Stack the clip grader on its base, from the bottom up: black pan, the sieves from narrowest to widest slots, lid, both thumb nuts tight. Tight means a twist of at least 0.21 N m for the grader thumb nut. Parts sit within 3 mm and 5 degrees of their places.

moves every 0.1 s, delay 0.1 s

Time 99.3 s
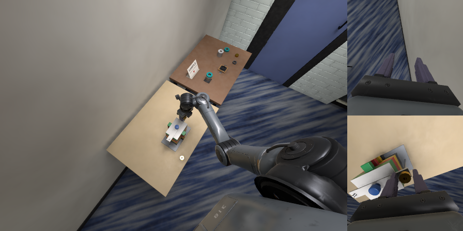C565 R516714346500600500574500567040e558651278 L328655139449576459438500578054e402570224 E459565

hold
hold
R501500500
hold
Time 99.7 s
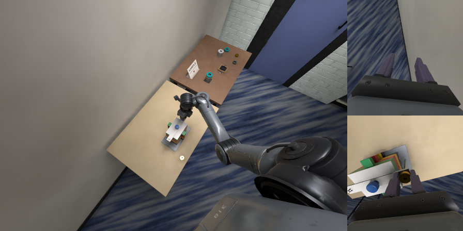C565 R516714346500600500566500576029e558651279 L328655139449576459438500578054e402570224 E459565

hold
hold
R501500500500524500500
R501500500500549500500
R501500500500558499500
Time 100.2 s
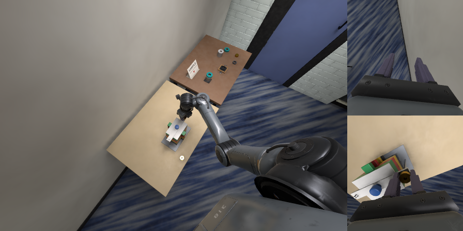C565 R516714346500600500583500556029e558651278 L328655139449576459438500578054e402570224 E459565

R500500500500558499500
R500500500500558500500
R500500499500558500500
R500500499500558499500
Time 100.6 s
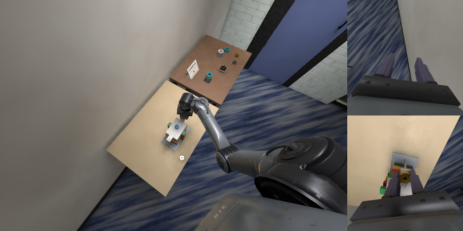C565 R516714347501600500596499472029e558653272 L328655139449576459438500578054e402570224 E459565

R499500499500558499500
R499500500500559500500
R499500500500558500500
R499500500500558500500
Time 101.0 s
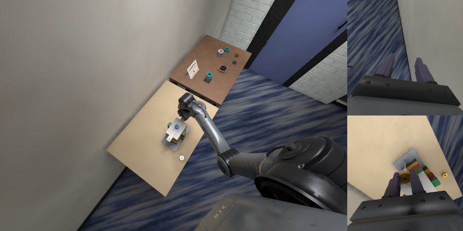C565 R517714346501600500539499408029e559653268 L328655139449576459438500578054e402570224 E459565

R498500500500558500500
R498500501500558500500
R498500501500558500500
R498500501501558500500
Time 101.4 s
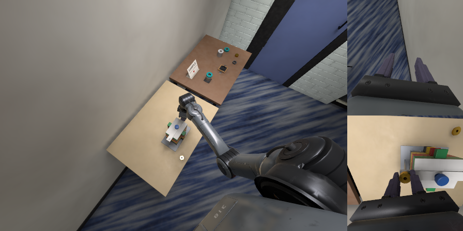C565 R517714346501600498453499412029e559654267 L328655139449576459438500578054e402570224 E459565

R498500501501558500500
R499500502501558500500
R499500502501558500500
R499500502501558500500
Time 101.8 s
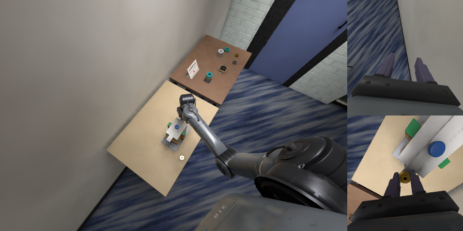C565 R516714346500600498402500481029e557653268 L328655139449576459438500578054e402570224 E459565

R499500502501558500500e489498509
R500500502501558500500
R500500502500558500500
R500500502500558500500
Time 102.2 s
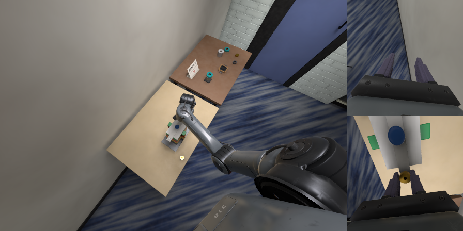C565 R516714346499600499423500564029e554652271 L328655139449576459438500578054e402570224 E459565

R500500502501558500500e488496505
R501500502501558499500e494498502
R501500501500558499500e498499501
R501500501500558500500e500500500
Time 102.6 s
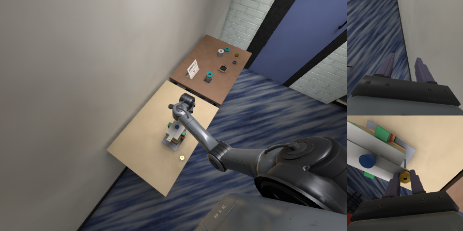C565 R516714346499600500490500599029e549651274 L328655139449576459438500578054e402570224 E459565

R501500501500558500500e501501500
R501500501500558499500e502501501
R501500500500555499500e501500501
R501500500500542499500e501500501
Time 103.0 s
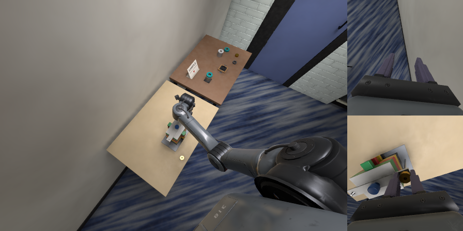C565 R516714346500600500571500570029e549651274 L328655139449576459438500578054e402570224 E459565

R501500500500526499512
R501500500500512499500e502501500
hold
hold
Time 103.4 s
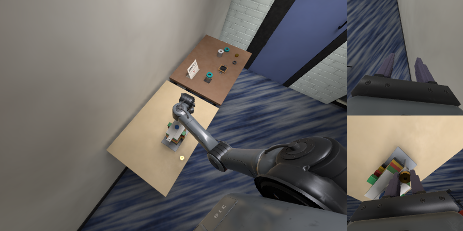C565 R516715346500600500595500533029e549651274 L328655139449576460438500578054e402570224 E459565

R500500500500500499500
hold
hold
hold
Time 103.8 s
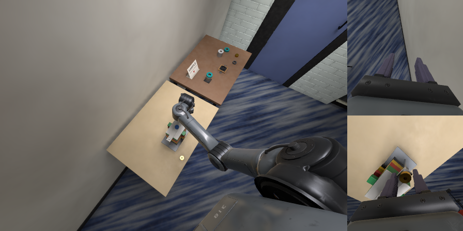C565 R516715346501600500595499533041e550651274 L328655139449576459438500578054e402570224 E459565

R500500500500478501500
R500500500500455501500
R501500499500448500500
R500500500501448500500
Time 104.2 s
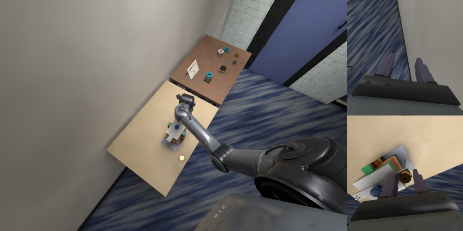C565 R516715346500600500579500562041e552652272 L328655139449576459438500578054e402570224 E459565

R500500501500448501500
R500500500500448501500
R500499500500448501500
R500500499500448500500
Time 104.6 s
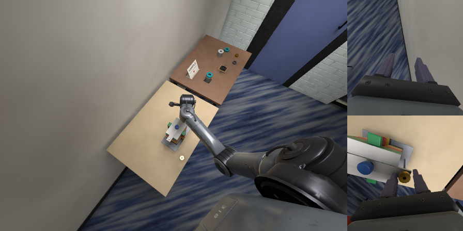C565 R516715346499600500499500600041e556653269 L328655139449576460438500578054e402570224 E459565

R500500500500448500500
R500500500500448501500
R500500500500448501500
R500500500500448500500
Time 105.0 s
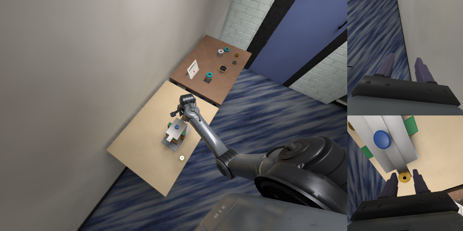C565 R516715346499600500427500569041e558654267 L328655139449576460438500578054e402570224 E459565

R500500500500448500500
R500500500500448500500
R500500499499448500500
R500500500499449500500
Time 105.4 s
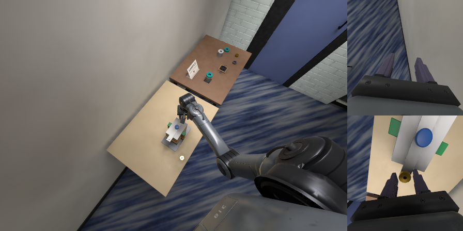C565 R516715346500600499400500495041e558654267 L328655139449576459438500578054e402570224 E459565

R500500501500448501500
R500500500500448501500
R500500500500448500500
R500500501500450500500
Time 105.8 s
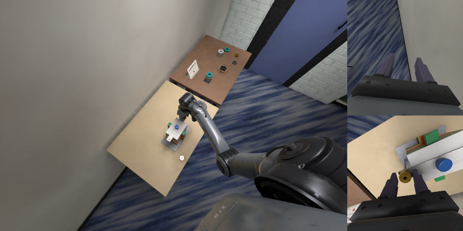C565 R516715346500600499427499431041e558653268 L328655139449576459438500578054e402570224 E459565

R500500501500462500500
R500500500500476500460
R500500499499488500500
hold
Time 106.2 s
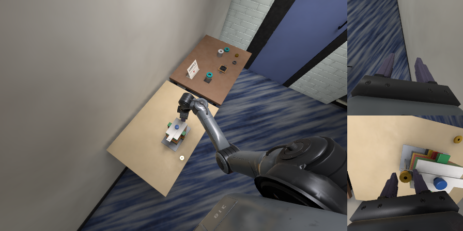C565 R516715346501600499480499402041e558653271 L328655139449576459438500578054e402570224 E459565

hold
hold
hold
hold
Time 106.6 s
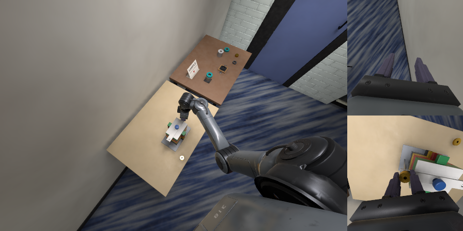C565 R516715346501600499481499402027e557653271 L328655139449576459438500578054e402570224 E459565

hold
R500500501500524500500
R500500501500548500500
R500500501500555500500
R500500500500556500500
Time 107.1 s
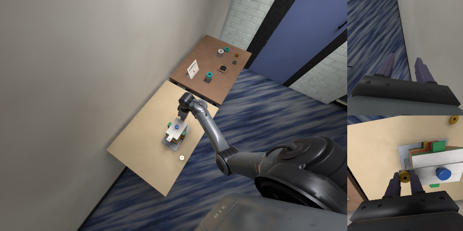C565 R516715346500600498439499421027e557653269 L328655139449576459438500578054e402570224 E459565

R500500500500556499500
R500500500500555499500
R500500501500555500500
R500500501500555500500
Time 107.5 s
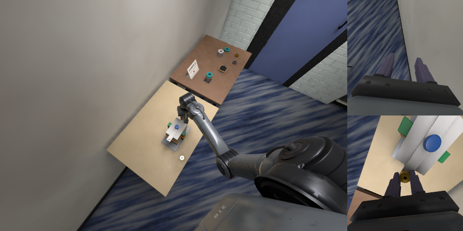C565 R516715346499600498401499484027e558654267 L328655139449576459438500578054e402570224 E459565

R499500501500555499500
R499500501500555499500
R499500501500556499500
R499500501500556499500
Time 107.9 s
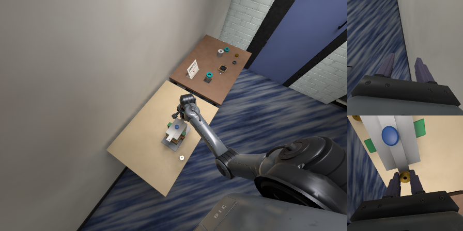C565 R516715346499600499431500572027e557654267 L328655139449576459438500578054e402570224 E459565

R499500501500555500500e499500503
R499500501500555500500
R499500501500555500500
R499500501500555499500
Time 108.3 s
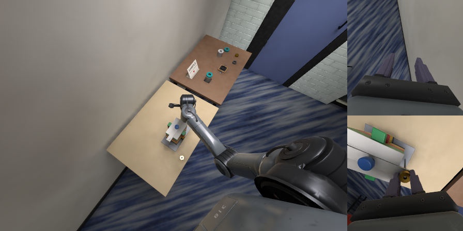C565 R516715346499600500509500600027e556653268 L328655139449576459438500578054e402570224 E459565

R499500501500555499500
R499500501500553500500
R500500501500541500500
R500500501500526500527
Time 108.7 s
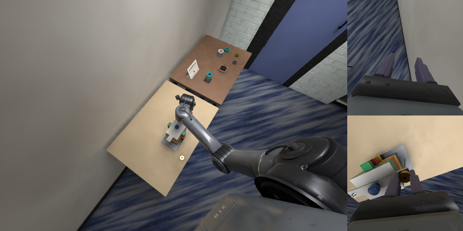C565 R516715346500600500578500562027e553652272 L328655139449576459438500578054e402570224 E459565

R500500501500512500500
hold
hold
hold
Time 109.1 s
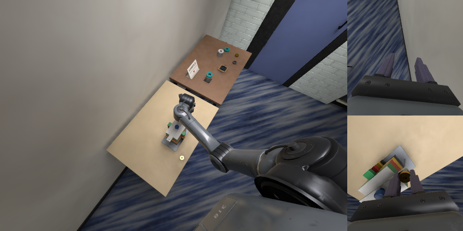C565 R516715346500600500588500548031e551652273 L328655139449576459438500578054e402570224 E459565

hold
R499500500
hold
hold
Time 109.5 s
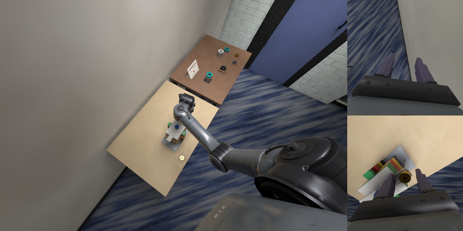C565 R516715346500600500587500549054e551652273 L328655139449576459438500578054e402570224 E459565

hold
R500490499500497500500
R500478498501494500500
R502471493500488500500
R502469483499483500500
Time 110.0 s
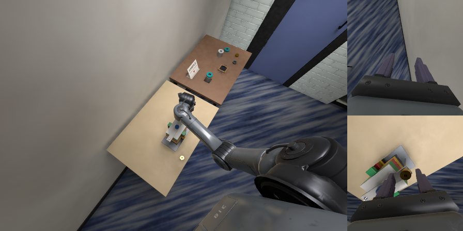C565 R516710346500600501585499553054e556652275 L328655139449576460438500578054e402570224 E459565

R502476471499480500500
R502487461499478500500
R502499456499477500500
R502508457499478500500
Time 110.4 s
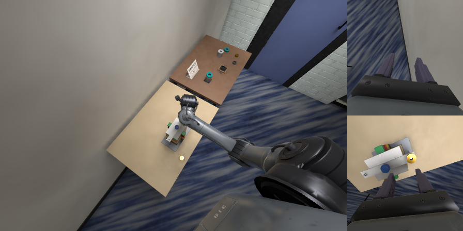C565 R517700337500600501569499572054e574652276 L328655139449576460438500578054e402570224 E459565

R502515458499478500500
R501518459500478501500
R500521461500478501500
R498524463500478500500
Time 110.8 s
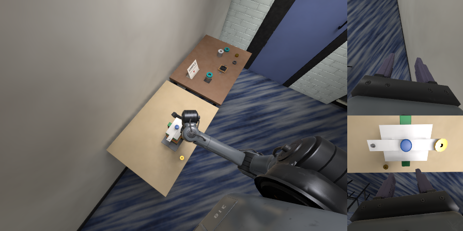C565 R518704318500600500541500591054e581653263 L328655139449576460438500578054e402570224 E459565

R496527465500478500500
R495530467500478500500
R495531469500478500500
R494532471500478500500
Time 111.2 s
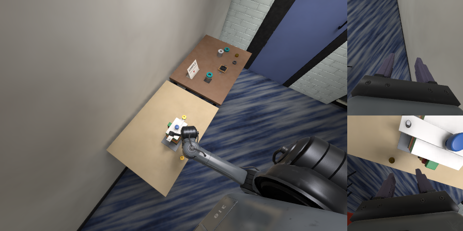C565 R516717300500600500503500600054e579653245 L328655139449576459438500578054e402570224 E459565

R495535474500479500500
R496537478500479500500e489495476
R497535485500481500500e492497486
R499532491500483500500
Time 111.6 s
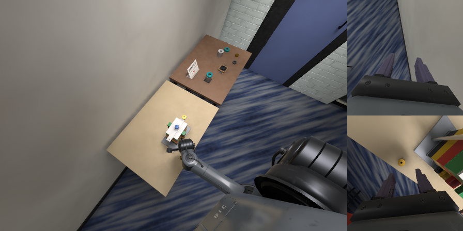C565 R514731289500600499474501597054e573651231 L328655139449576459438500578054e402570224 E459565

R499525495500488500500
R500517498500493501500
R500508500500496501500
R500502500
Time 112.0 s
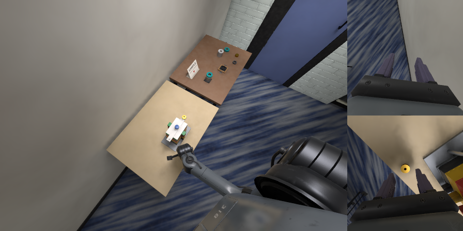C565 R513744286500600499452501588054e569650229 L328655139449576459438500578054e402570224 E459565

hold
hold
R501508500
R501517500
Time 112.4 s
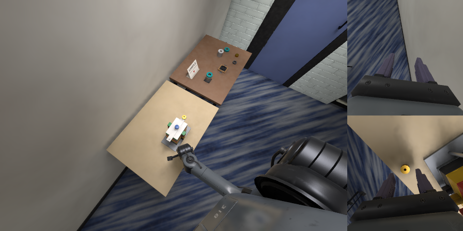C565 R513745286500600499451500587054e569650229 L328655139449576460438500578054e402570224 E459565

R499521500
R499521500
R500516500
R500510500
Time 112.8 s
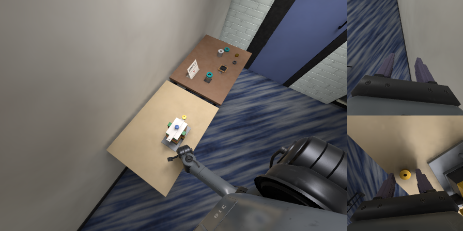C565 R514754286500600499451501587054e565651230 L328655139449576459438500578054e402570224 E459565

hold
R500501500
R501500500500500500460
R500500500500500500460
R500500500500500500460
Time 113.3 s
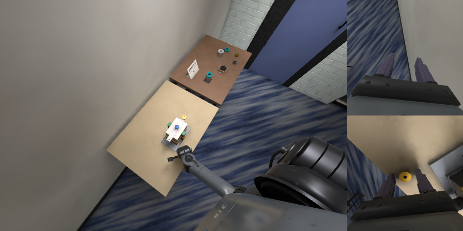C565 R514756286500600499451501587054e563651231 L328655139449576459438500578054e402570224 E459565

hold
hold
R500500500500500500462
hold
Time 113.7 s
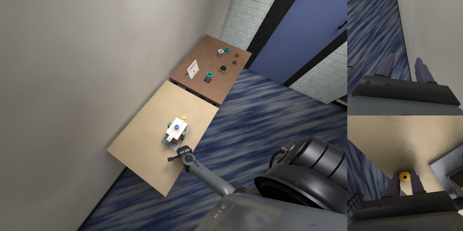C565 R514756286500600499451500587029e563651231 L328655139449576460438500578054e402570224 E459565

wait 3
R500491500500495500500
R499481500500487500500
R499475501500475500500
R497471502500464500500e533501515
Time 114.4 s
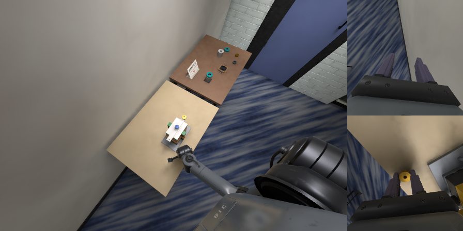C565 R513753286500600499446500584029e567651231 L328655139449576459438500578054e402570224 E459565

R495469503500459500500e533501520
R494468504499456500500
R492468505499455500500
R491468506500455500500
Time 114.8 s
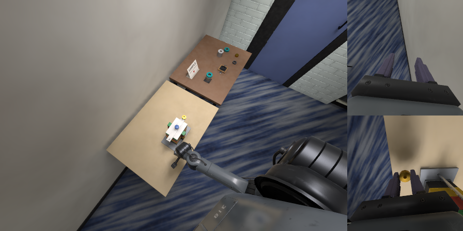C565 R511738287500600500406500535029e580652239 L328655139449576460438500578054e402570224 E459565

R491468507500455500500
R491468507499455500500
R490468508499455500500
R490469508500456500500
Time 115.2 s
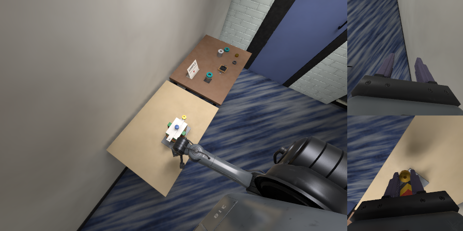C565 R508726289500600500403500474029e584652244 L328655139449576460438500578054e402570224 E459565

R489470510500456500500
R487471511500455500500
R485473513500455499500
R483476516500455499500
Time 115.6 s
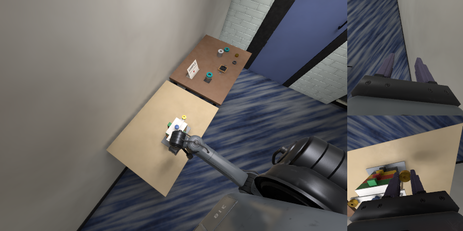C565 R503710294500600500450500414029e576653243 L328655139449576460438500578054e402570224 E459565

R480484520500456500500
R479493522500456500500
R481501521500460500500
R484507517500466500500
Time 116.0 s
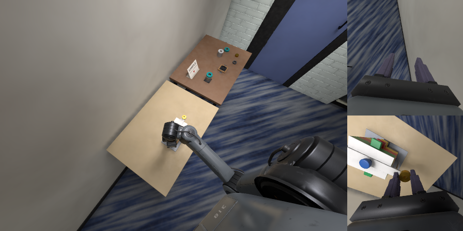C565 R494703302500600500516500401029e561654246 L328655139449576459438500578054e402570224 E459565

R489510512500475500500
R494509508500485500500
R498506503501493500500
hold
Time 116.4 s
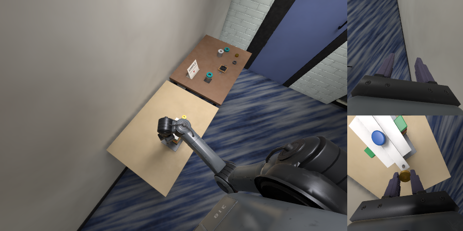C565 R489707308501600500553500415029e555654253 L328655139449576459438500578054e402570224 E459565

hold
R499499500499500501500
hold
R500500500500500500500
